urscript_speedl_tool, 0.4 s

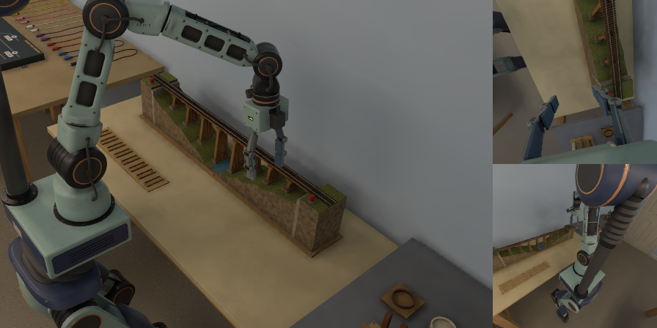R 98 837 1087, 7 99 -8, 76 -1 65, 80. Base. Camera 1112, 4 61 79, 100 -6 0

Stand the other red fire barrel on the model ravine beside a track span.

halt
